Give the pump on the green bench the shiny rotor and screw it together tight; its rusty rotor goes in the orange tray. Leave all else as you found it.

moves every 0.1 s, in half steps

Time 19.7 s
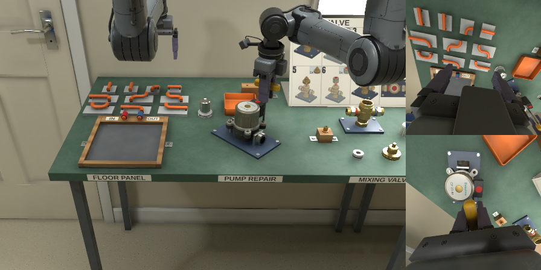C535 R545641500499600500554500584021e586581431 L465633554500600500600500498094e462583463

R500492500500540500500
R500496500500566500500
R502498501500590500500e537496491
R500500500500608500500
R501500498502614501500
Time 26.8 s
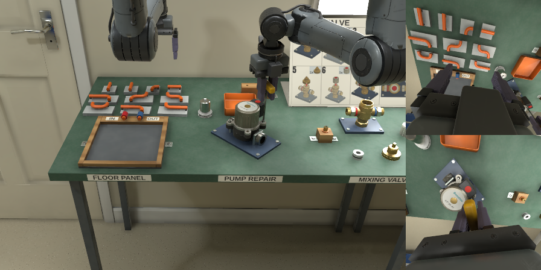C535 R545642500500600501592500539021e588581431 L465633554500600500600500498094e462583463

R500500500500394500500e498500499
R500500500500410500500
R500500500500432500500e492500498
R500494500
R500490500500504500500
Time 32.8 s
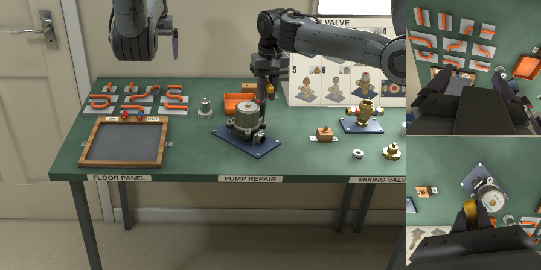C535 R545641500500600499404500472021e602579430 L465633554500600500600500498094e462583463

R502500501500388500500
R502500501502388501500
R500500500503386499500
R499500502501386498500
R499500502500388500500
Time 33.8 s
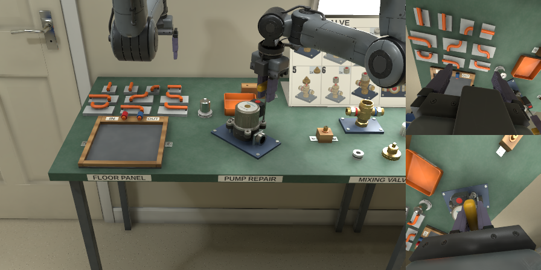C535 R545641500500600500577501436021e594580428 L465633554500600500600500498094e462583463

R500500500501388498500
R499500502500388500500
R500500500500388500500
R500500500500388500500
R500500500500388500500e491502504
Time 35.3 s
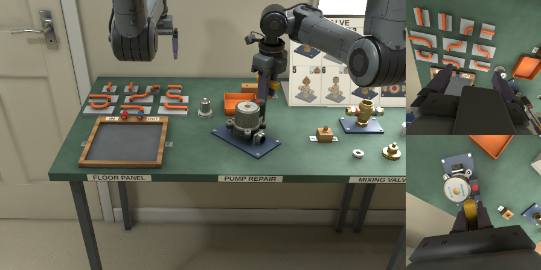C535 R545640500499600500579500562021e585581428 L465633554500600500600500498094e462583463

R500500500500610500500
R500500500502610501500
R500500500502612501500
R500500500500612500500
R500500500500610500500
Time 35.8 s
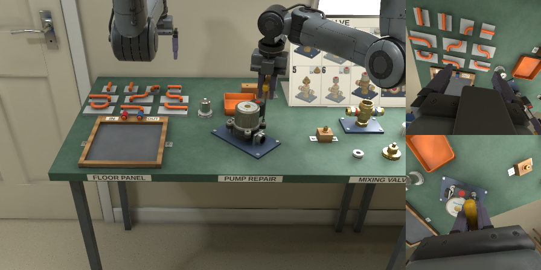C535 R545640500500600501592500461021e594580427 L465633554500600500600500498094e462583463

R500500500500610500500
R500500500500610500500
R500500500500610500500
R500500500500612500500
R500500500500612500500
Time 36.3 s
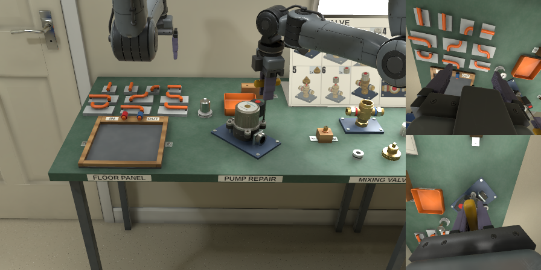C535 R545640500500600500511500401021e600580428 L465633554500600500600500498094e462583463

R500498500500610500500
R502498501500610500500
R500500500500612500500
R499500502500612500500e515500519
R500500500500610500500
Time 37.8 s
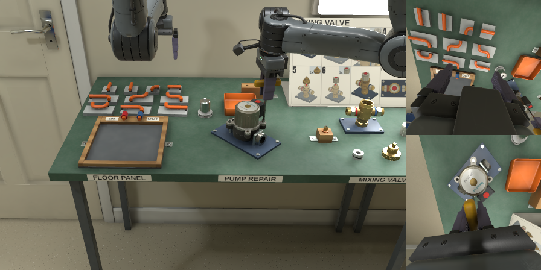C535 R545640500499600500494500600021e605581443 L465633554500600500600500498094e462583463

R499500502500610500500e500502516
R499500502500612500500e500502504
R501498498499612502500e500500500
R500498500499612502500e500500504
R500500500500608500500e501500507
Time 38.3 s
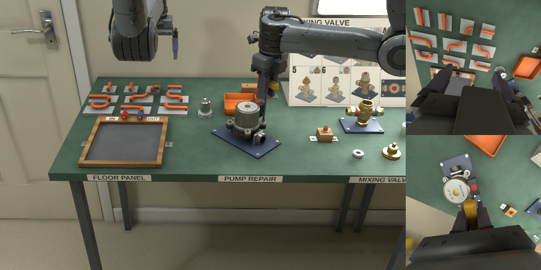C535 R545640500499600501584500554021e605581446 L465633554500600500600500498094e462583463

R500500500500592500500
R500500500500570500500e502500505
R499500502498540499500
R500500500500514500500
hold
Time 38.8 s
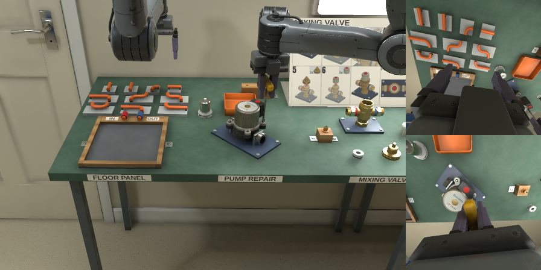C535 R545640500499600501599500513021e605581447 L465633554500600500600500498094e462583463

hold
R500500500
R502504501
R500508500
R499508497
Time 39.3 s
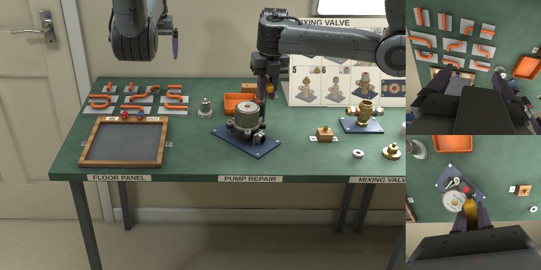C535 R545641500500600501599500513021e604581446 L465633553500600500600500498094e462583463

hold
hold
R500502500
hold
hold
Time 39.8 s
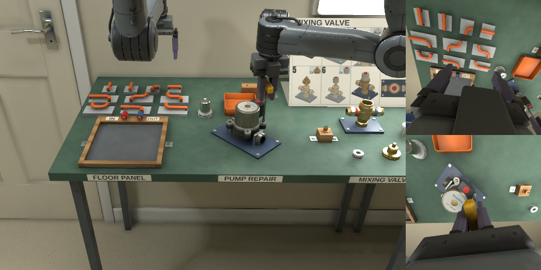C535 R545641500499600501599500514021e603581445 L465633554500600500600500498094e462583463

R500500500500470500500
R500500500500436500500
R500500500500412500500
R500500500500396500500
R500500500500388500500
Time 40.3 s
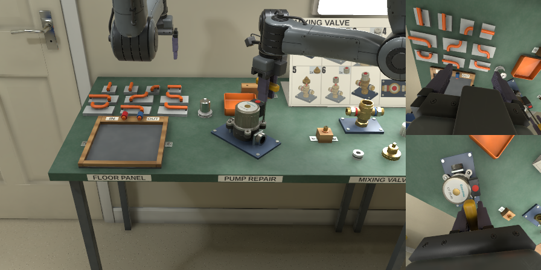C535 R545641500499600500564501577021e603581439 L465633554500600500600500498094e462583463

R500500500501388498500
R500500500500388500500
R500500500500388500500
R500500500500388500500
R500500500500388500500
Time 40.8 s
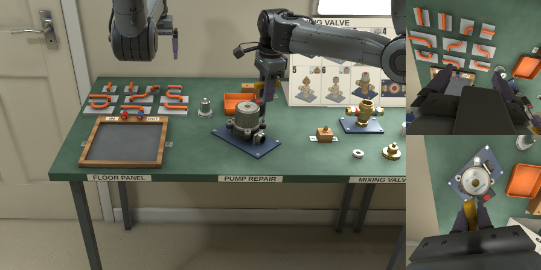C535 R545641500499600500464500593021e604580433 L465633554500600500600500498094e462583463

R500500500500388500500
R500500500500388500500
R500500500500388500500
R500500500500386500500
R500500500500388500500
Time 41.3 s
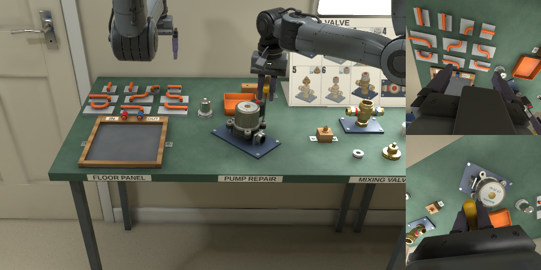C535 R545641499500600500401500511021e602579430 L465633554500600500600500498094e462583463

R502500501500388500500
R500500500500388500500
R500500500500388500500
R500500500500388500500
R500500500500388500500
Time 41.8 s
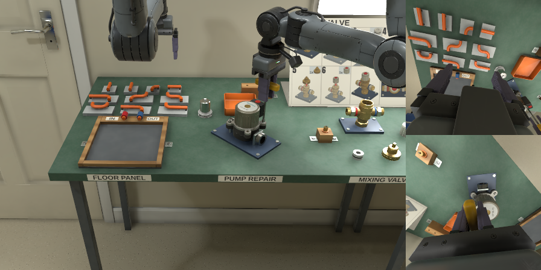C535 R545641500500600500442500418021e598580428 L465633554500600500600500498094e462583463

R500500500500388500500e478504502
R502500501500388500500
R500500500500388500500
R500500500500388500500
R500500500500388500500
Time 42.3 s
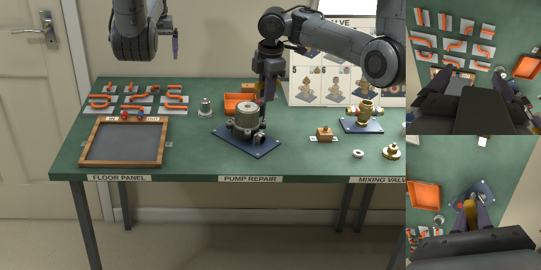C535 R545641500500600500544500410021e593581428 L465633554500600500600500498094e462583463

R500500500500388500500
R500500500500388500500
R500500500500388500500
R500500500500388500500e494502506
R500500500500386500500e504500502
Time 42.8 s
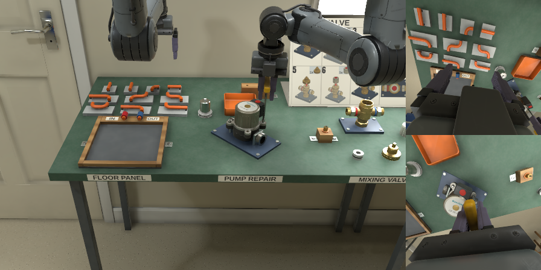C535 R545641500500600500600500496021e586581430 L465633554500600500600500498094e462583463

R500500500502388501500e503502499
R500500500502388501500e500502500
R500500500500388500500e498500499
R500500500500390500500e495500502
R500500500500406500500e490500501
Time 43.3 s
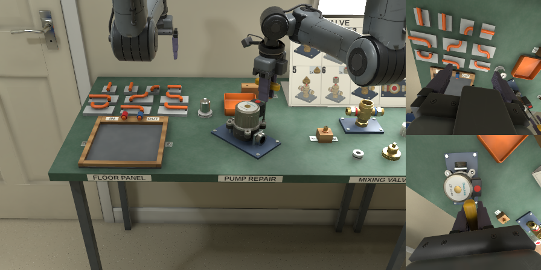C535 R545641500499600500554500584021e586581430 L465633554500600500600500498094e462583463

R498498499500428500500
R500492500
R500486500500502500500
R500476496500524500500
R502470492500536500500
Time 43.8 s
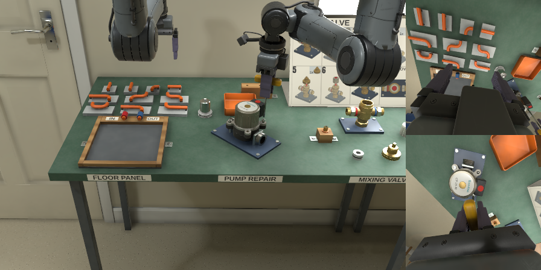C535 R545637499499600500544500590021e579580427 L465633554500600500600500498094e462583463

R504480484498562499500
R505492478499590497500
R504498475501602498500
R500500475502604501500
R491500479502602501500
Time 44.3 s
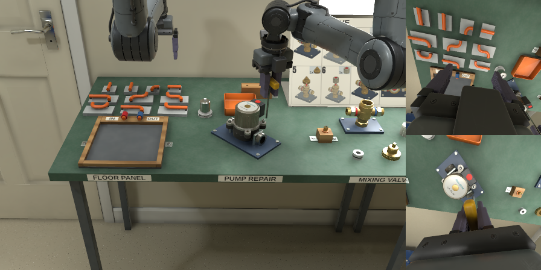C535 R546635493500600501597500524021e588579421 L465633553500600500600500498094e462583463

R485500481500602500500
R483502482499604502500
R481500481499604502500
R480500482500602500500
R478500486500602500500
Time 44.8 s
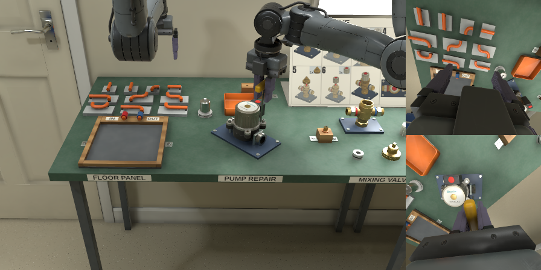C535 R541635488500600500574500433021e600578423 L465633554500600500600500498094e462583463

R479500489500604500500
R476500489500604500500
R475500491500604500500
R476498494500604500500
R475500496499604502500
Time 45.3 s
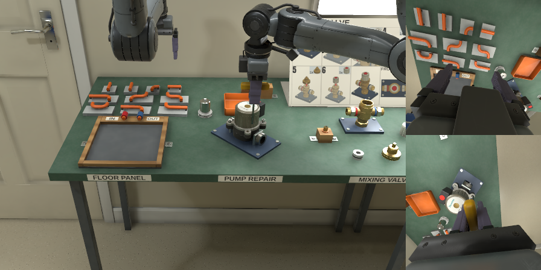C535 R534635486500600500485500401021e606579430 L465633554500600500600500498094e462583463

R473500499499602502500
R474500502500602500500
R475500504500604500500
R476500507500604500500
R475498509500604500500
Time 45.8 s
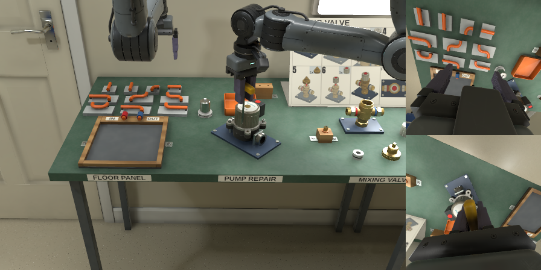C535 R527635487500600500409500458021e605581439 L465633553500600500600500498094e462583463

R475498512500602500500
R479500514500602500500
R480500516500602500500
R481500519500604500500
R481500519500602500500
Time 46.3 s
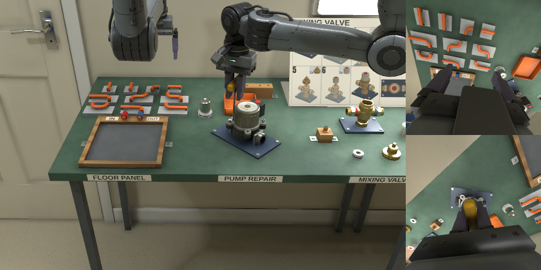C535 R522635491500600500415500553021e600582448 L465633554500600500600500498094e462583463

R482500520500602500500
R484500521502604501500
R490502522500604500500
R497504523500602500500
R500506525500602500500
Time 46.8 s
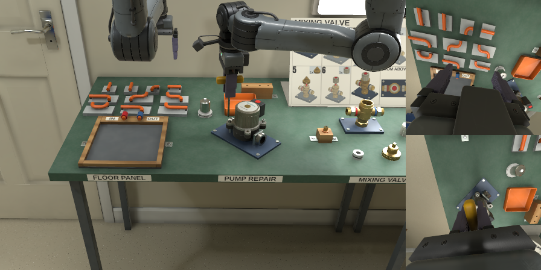C535 R519636497499600500497500600021e594583456 L465633554500600500600500498094e462583463

R503512520500602500500
R504516514500600500500
R507516508500588500500
R506514506500572500500
R505510503501540498500
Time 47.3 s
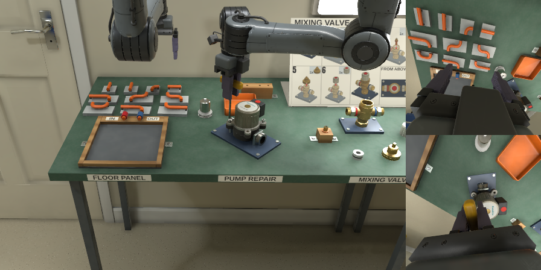C535 R520640500499600500570500571021e589583458 L465633554500600500600500498094e462583463

R503504499501512498500
R500500500500502500500
R500500500
hold
hold
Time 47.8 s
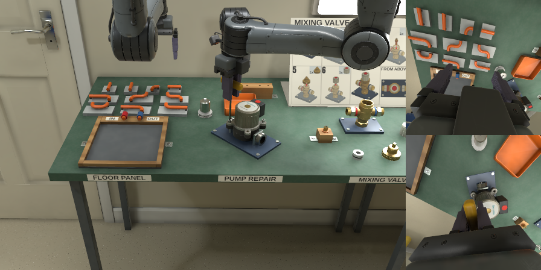C535 R520640500499600501572500569021e589583458 L465633554500600500600500498094e462583463

R500502500
R498506499
R498508499
R500508500
hold
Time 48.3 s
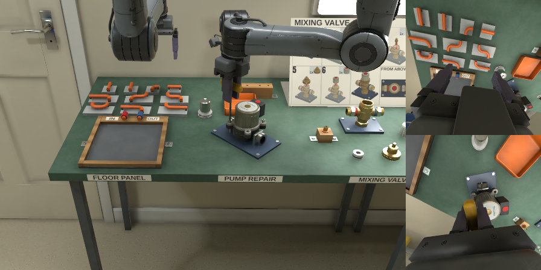C535 R520642500499600500572500570021e588583456 L465633554500600500600500498094e462583463

R500502500
hold
hold
R500500500500470500500
R500500500500436500500
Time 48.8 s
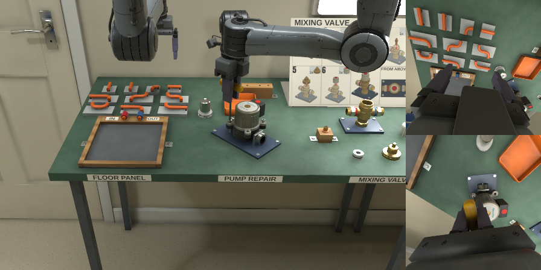C535 R520642500499600500560500580021e588583455 L465633554500600500600500498094e462583463

R500500500500410500500
R500500500500396500500
R500500500500390500500
R500500500500388500500
R500500500500386500500
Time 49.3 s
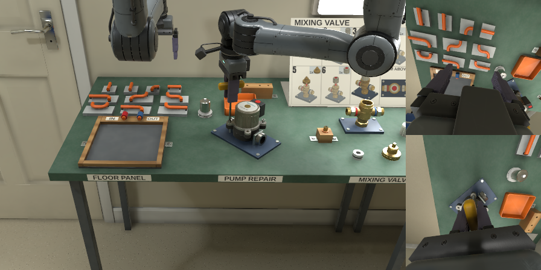C535 R520642500499600499464500593021e591583450 L465633554500600500600500498094e462583463

R500500500500388500500
R500500500502388501500
R500500500502388501500
R500500500500388500500
R500500500501388498500
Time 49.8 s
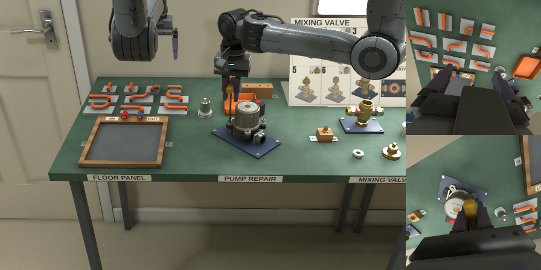C535 R520642500500600499401500513021e592583445 L465633554500600500600500498094e462583463

R500500500501388498500
R500500500500388500500
R499500502500388500500
R499500502500388500500
R500500500500388500500
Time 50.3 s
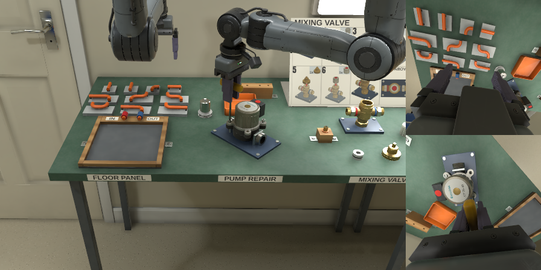C535 R520642500500600499442500419021e590583444 L465633554500600500600500498094e462583463

R500500500502386501500
R500500500502386501500
R499500502500388500500
R499500502500388500500
R500500500500388500500
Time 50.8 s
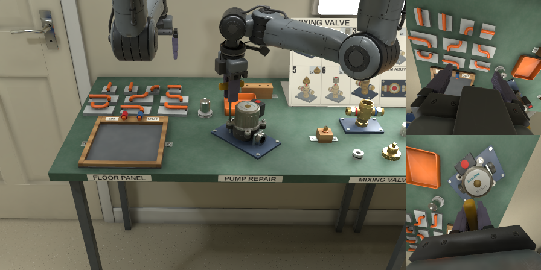C535 R520642500500600500544500410021e586583444 L465633554500600500600500498094e462583463

R500500500502388501500
R498500499500388500500
R497500501500388500500
R498500499500388500500
R500500500500388500500e490500506
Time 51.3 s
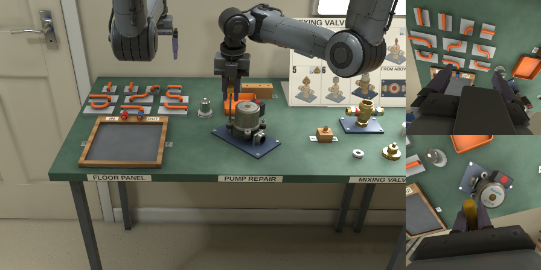C535 R520642500500600500600500496021e580583446 L465633554500600500600500498094e462583463

R500500500500388500500e502500501
R500500500499388502500e501502498
R500500500500390500500e498500499
R500500500502406501500e503500499
R500498500500428500500e501500498
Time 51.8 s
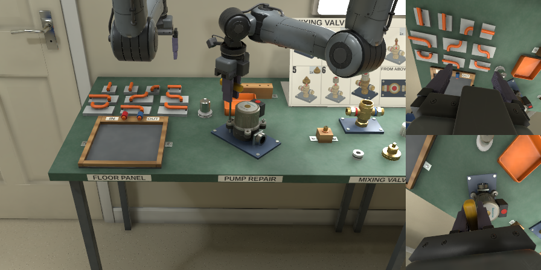C535 R520642500499600500560500580021e580583446 L465633554500600500600500498094e462583463

R500494500500466500500
R500488500500504500500
R500492500500540500500
R500498500500566500500
R500500500500590500500
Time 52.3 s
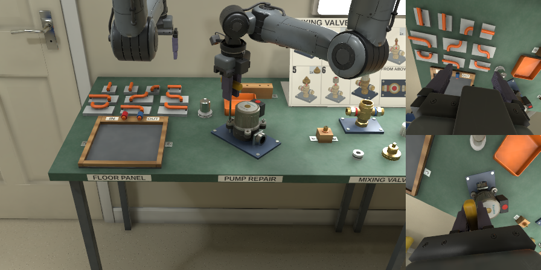C535 R520640500500600500580500561021e580583444 L465633554500600500600500498094e462583463

R500498500500608500500
R500500500502614501500
R500500500502614501500
R502500501500614500500
R500500500500616500500
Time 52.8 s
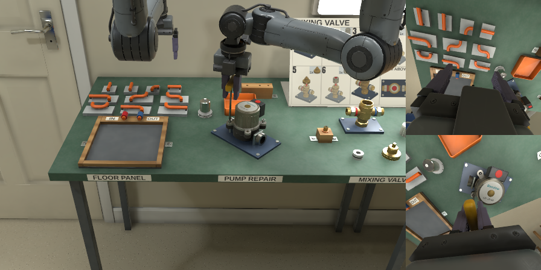C535 R520640500500600500591500458021e587583443 L465633554500600500600500498094e462583463

R500500500500616500500
R500498500500616500500
R500500500500614500500
R500500500500614500500
R500500500500616500500
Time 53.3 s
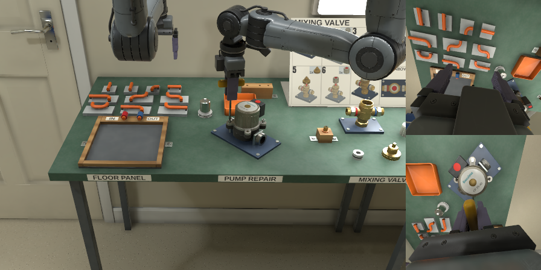C535 R520640500500600500503500400021e591583444 L465633554500600500600500498094e462583463

R500500500500616500500
R500500500500614500500
R500500500500614500500
R500500500500616500500
R500500500500616500500
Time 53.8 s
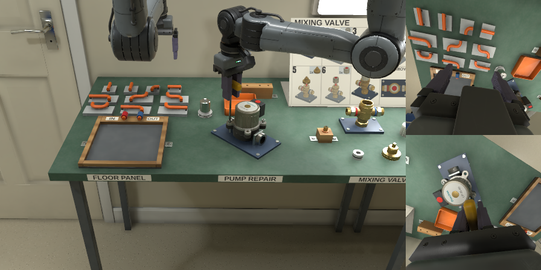C535 R520640500500600500412500452021e593583447 L465633554500600500600500498094e462583463

R500500500500616500500
R500500500500616500500
R500498500500616500500
R500498500500614500500
R498500499500614500500
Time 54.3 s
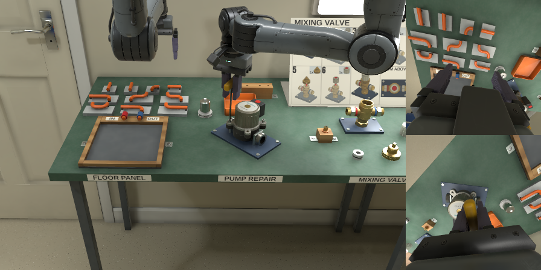C535 R520640500499600500418500557021e592583452 L465633554500600500600500498094e462583463

R498500499500616500500
R499500502500614500500
R499500502500614500500
R500500500498616499500e493500517
R500500500500612500500e499500506
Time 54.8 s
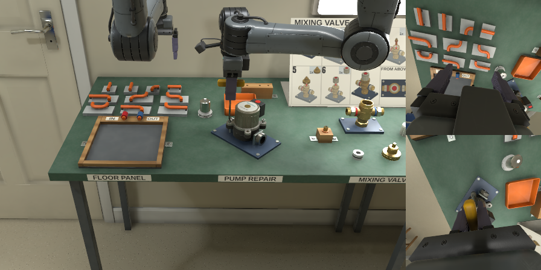C535 R520640500500600500513500599021e589583457 L465633554500600500600500498094e462583463

R503500499500596500500e502500501
R500500500500574500500
R500500500500542500500
hold
hold
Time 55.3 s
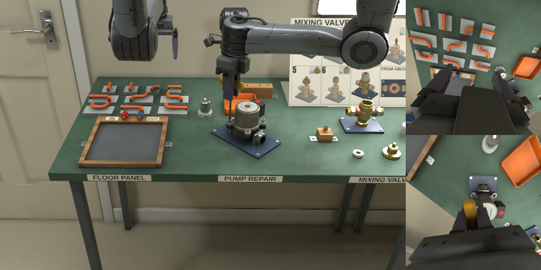C535 R520640500499600500556500583021e589583459 L465633554500600500600500498094e462583463

R500502500500500500500
R500504500
R500506500
R500508500
hold
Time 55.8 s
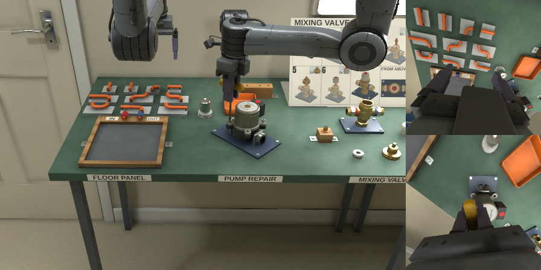C535 R520642500499600501556500583021e588583457 L465633554500600500600500498094e462583463

hold
hold
R500500500500470500500
R500500500500438500500
R500500500500416500500
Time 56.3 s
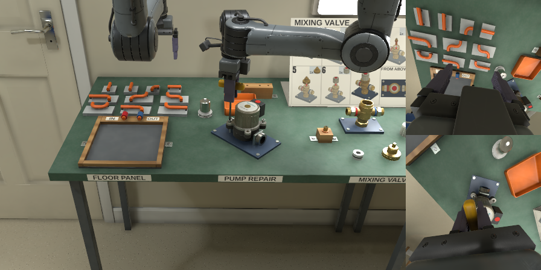C535 R520642500499600500527500596021e588583455 L465633554500600500600500498094e462583463

R500500500500400500500
R500500500500392500500
R500500500500390500500
R500500500500390500500
R500500500500392500500
